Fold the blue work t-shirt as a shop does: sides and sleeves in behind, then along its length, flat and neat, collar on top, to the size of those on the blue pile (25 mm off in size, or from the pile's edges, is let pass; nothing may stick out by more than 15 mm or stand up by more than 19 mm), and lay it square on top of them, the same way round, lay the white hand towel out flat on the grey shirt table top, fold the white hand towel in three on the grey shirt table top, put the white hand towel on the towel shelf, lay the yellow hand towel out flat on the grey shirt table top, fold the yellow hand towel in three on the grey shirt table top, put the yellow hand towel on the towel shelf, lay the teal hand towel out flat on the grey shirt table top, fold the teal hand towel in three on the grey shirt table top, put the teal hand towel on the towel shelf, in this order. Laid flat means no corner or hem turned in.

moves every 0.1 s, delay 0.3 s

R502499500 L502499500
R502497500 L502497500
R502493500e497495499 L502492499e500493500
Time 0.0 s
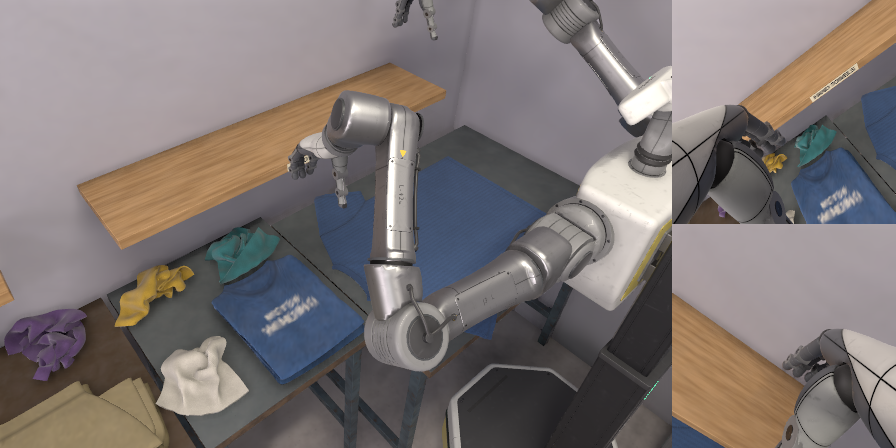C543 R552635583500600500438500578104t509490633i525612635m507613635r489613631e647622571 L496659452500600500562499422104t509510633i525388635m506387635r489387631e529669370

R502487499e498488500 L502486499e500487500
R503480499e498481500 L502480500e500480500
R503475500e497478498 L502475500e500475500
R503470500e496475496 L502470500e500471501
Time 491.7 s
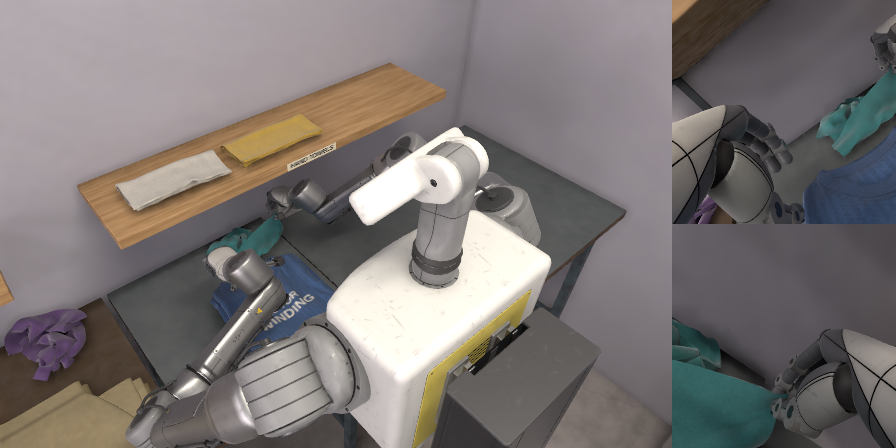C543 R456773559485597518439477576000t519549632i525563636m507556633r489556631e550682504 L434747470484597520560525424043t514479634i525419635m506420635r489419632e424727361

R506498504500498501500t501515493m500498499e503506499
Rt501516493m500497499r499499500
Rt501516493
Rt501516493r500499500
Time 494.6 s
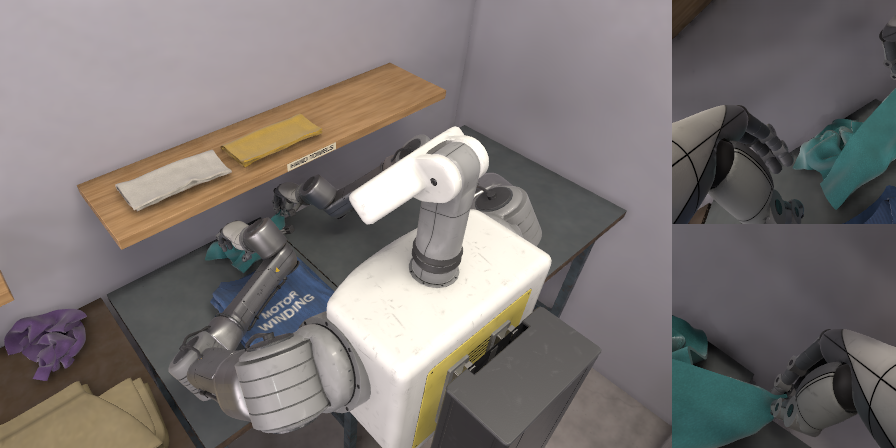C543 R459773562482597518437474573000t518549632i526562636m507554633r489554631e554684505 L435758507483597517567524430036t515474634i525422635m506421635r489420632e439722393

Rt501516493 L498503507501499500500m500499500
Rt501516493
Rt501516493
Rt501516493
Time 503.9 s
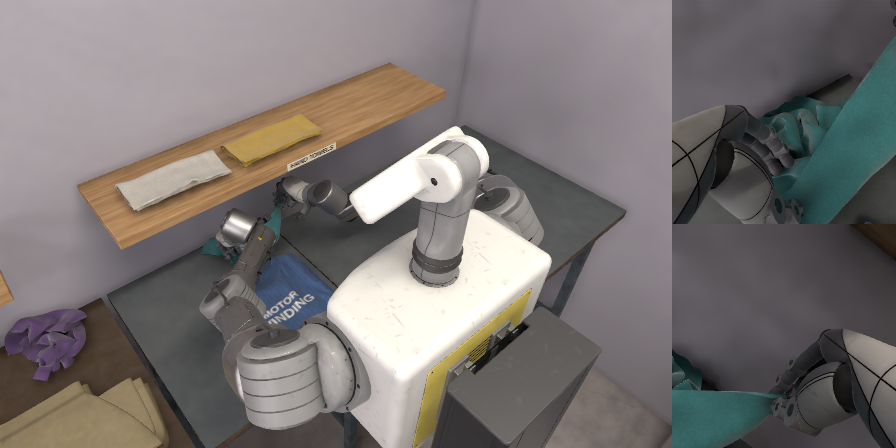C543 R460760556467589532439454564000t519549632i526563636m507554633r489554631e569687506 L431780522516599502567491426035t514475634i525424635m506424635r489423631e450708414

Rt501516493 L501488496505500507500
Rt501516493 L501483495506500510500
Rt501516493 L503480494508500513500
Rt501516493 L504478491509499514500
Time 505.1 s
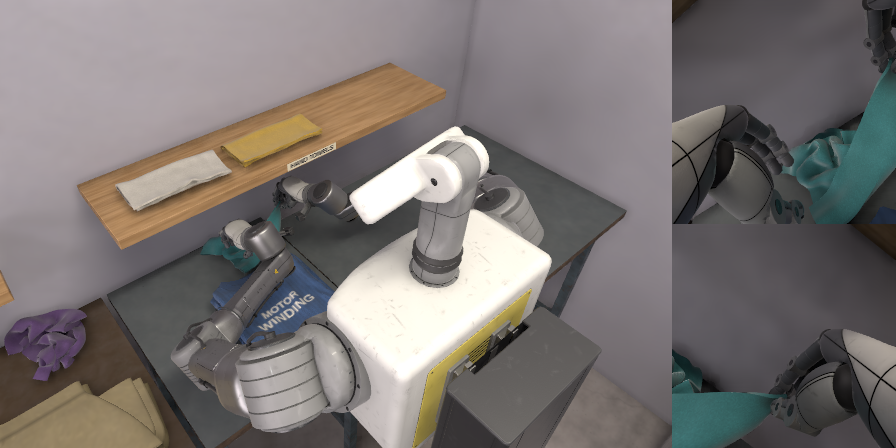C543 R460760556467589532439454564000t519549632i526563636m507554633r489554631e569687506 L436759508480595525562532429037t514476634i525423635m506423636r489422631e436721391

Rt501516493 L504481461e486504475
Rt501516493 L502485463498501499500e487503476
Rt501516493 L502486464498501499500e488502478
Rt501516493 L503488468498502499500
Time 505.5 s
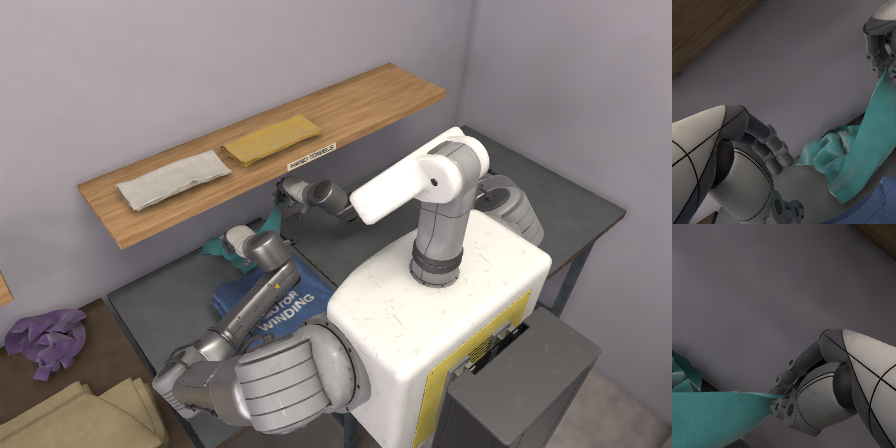C543 R460760556467589532439454564000t519549632i526563636m507554633r489554631e569687506 L439750493479594526560533427037t514476634i525423635m506423636r489422631e430724379

Rt501516493 L502491477
Rt501516493 L501494486
Rt501516493 L500496494
Rt501516493
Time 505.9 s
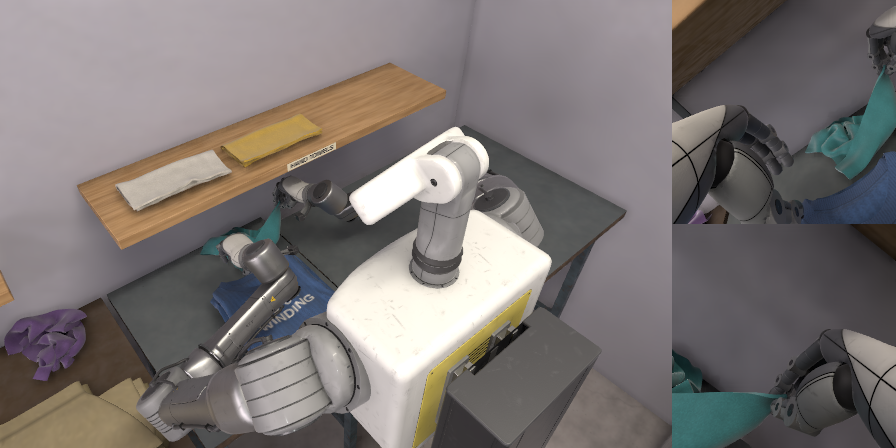C543 R460760556467589532439454564000t519549632i526563636m507554633r489554631e569687506 L440746480481595525559531425037t514476634i525423635m506423636r489422631e426726371

Rt501516493
Rt501516493
Rt501516493
Rt501516493
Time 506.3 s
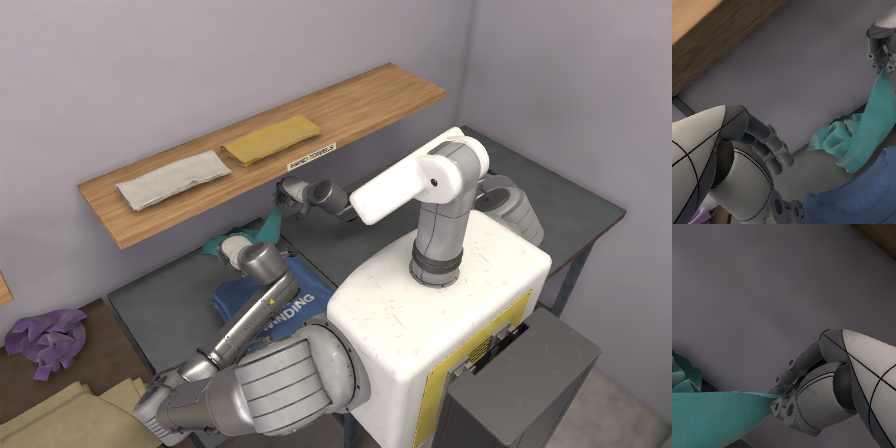C543 R460760556467589532439454564000t519549632i526563636m507554633r489554631e569687506 L440745479481595524559531425037t514476634i525423635m506423636r489422631e425726370

R499499499t501516493
R498499499t501516493 B499499500
R496499499t501516493 B497497500
R495498499t501516493e491501499 B496495500
R494498499t501516493e489501499 B495494500
R492498500t501516493e487502498 B494493500
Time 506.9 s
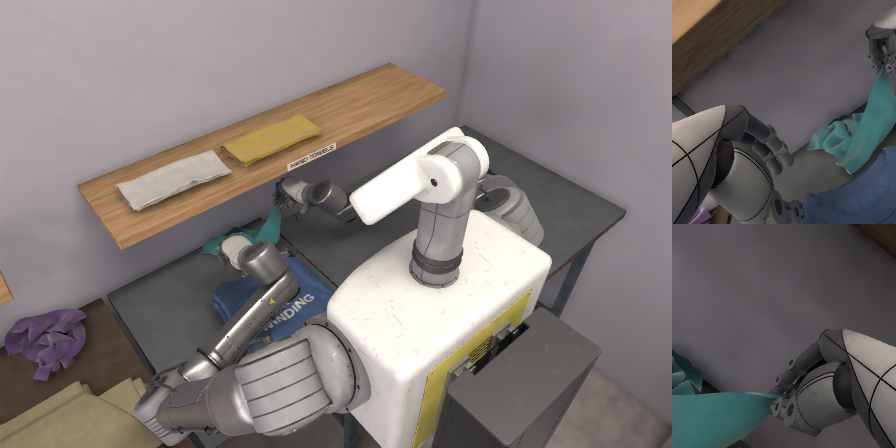C543 R459761556467589532439454564000t519549632i526563636m507554633r489554631e569687506 L440745479481595524559531425037t514476634i525423635m506423636r489422631e426725370

R489499500t501516493e486504497 B492492500
R487498499t501516493e485504496 B491491500
R488498499t501516493e484504496 B491491500
R486498499t501516493e483504495 B490490500
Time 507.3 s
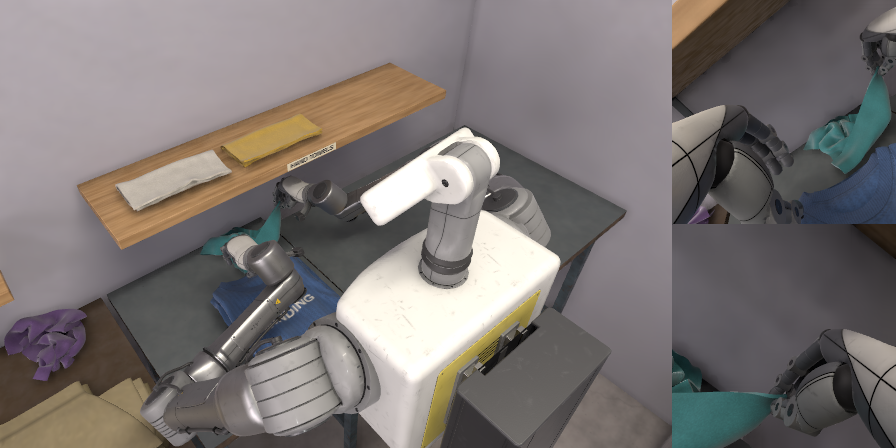C543 R459760556467589532439454564000t519549632i526563636m507554633r489554631e569687505 L444745479481595524559531425037t514476634i525423635m506423636r489422631e430726370

R485499500t501516493e481505495 B489489500
R484498500t501516493e481505494 B489488500
R484497500t501516493e480505494 B489487500
R484498500t501516493e480505493 B488487500
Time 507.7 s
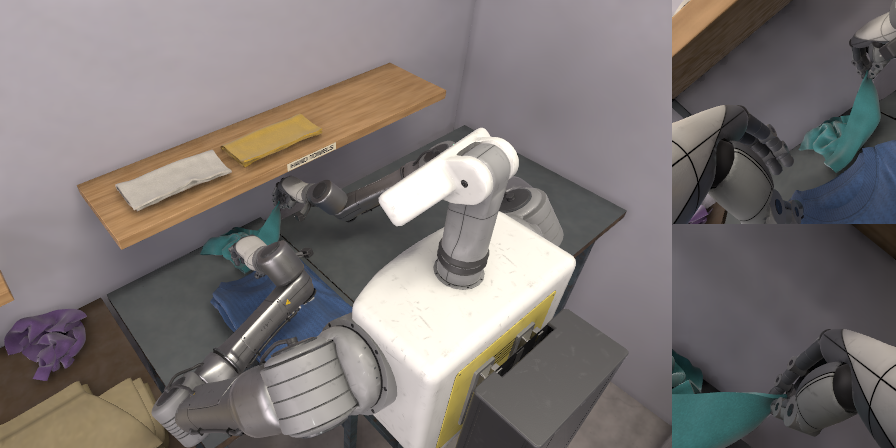C543 R459761556467589532439454564000t519549632i526563636m507554633r489554631e569688503 L450745478481595524559531425037t514476634i525423635m506423636r489422631e436726369

R484499500t501516493e479506492 B488487501
R484498500t501516493e479506491 B488488501
R484498499t501516493e479506491 B488488500
R484498499t501516493e479506491 B489488500
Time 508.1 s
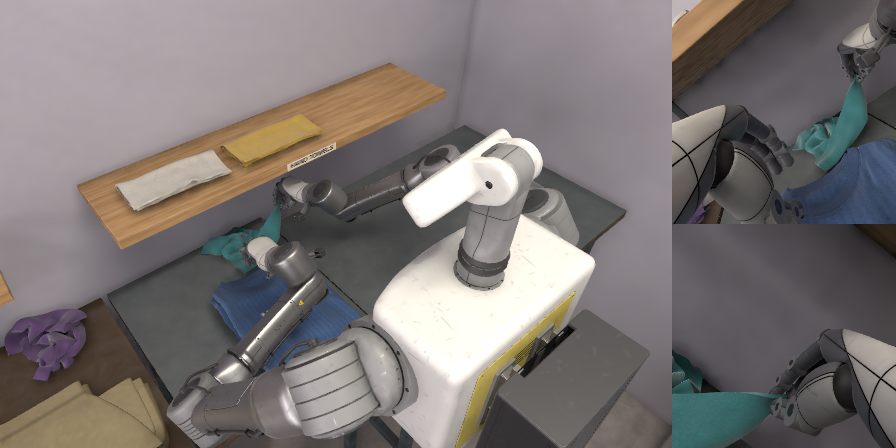C543 R460760556467589532439454564000t519549632i526563636m507554633r489554631e569689501 L457745478481595524559531425037t514476634i525423635m506423636r489422631e443725369

R485498500t501516493e479506490 B489488500
R486499500t501516493e480507489 B490489500
R487499499t501516493e481507489 B490490500
R488497499t501516493e482506490 B491490500
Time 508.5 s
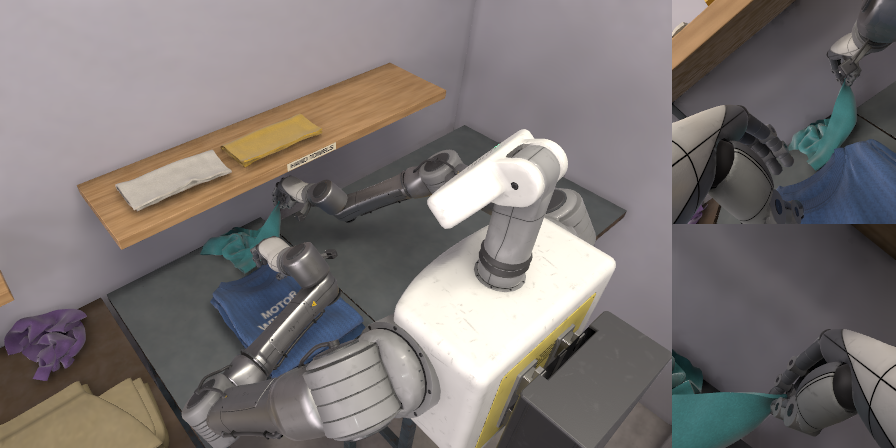C543 R459760556467589532438454564000t519549632i526563636m507554633r489554631e568691497 L464745477481595524559531425037t514476634i525423635m506423636r489422631e450725368

R489498499t501516493e483506490 B492491500
R491498499t501516493e484506490 B493493500
R493499500t501516493e486506490 B494494500
R494498498t501516493e488505491 B495495500
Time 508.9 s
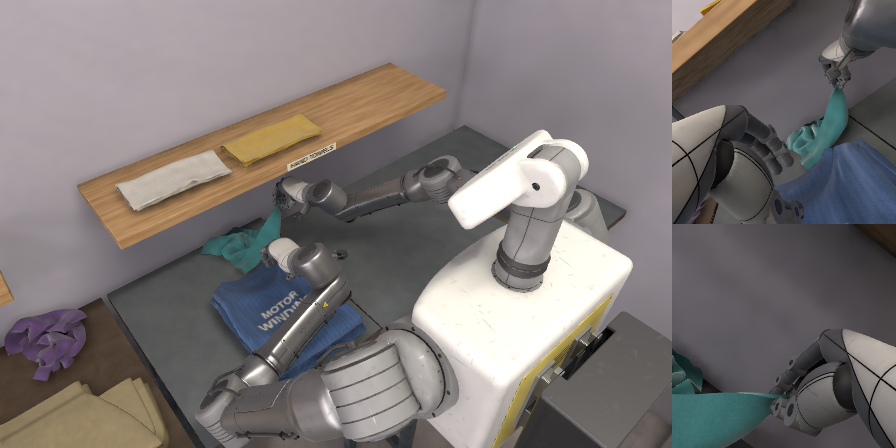C543 R460760556467589532438454564000t519549632i526563636m507554633r489554631e568692494 L469745477481595524559531425037t514476634i525423635m506423636r489422631e455725368

R496497498t501516493e490504493 B497496500
R498498498t501516493e492504494
Rt501516493e494504496
Rt501516493
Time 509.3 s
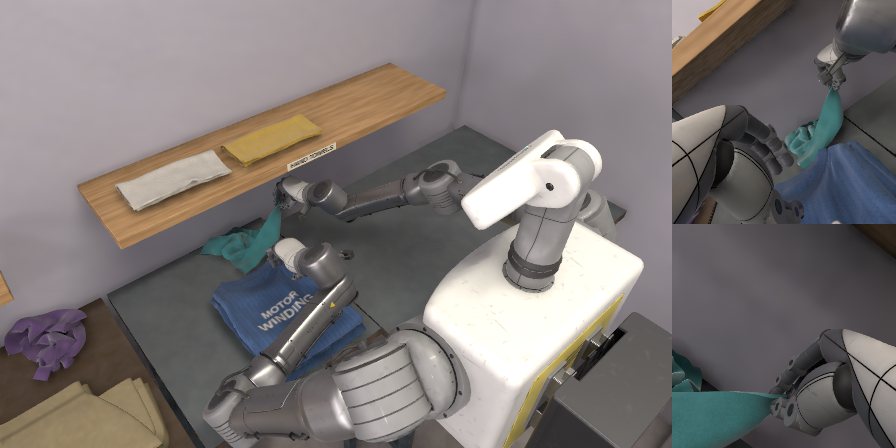C543 R460760556467589532439454564000t519550632i526563636m507554633r489554631e567693491 L472745477481595524559531425037t514476634i525423635m506423636r489422631e458725367

Rt501516493
Rt501516493
Rt501516493
R501498499t501516493
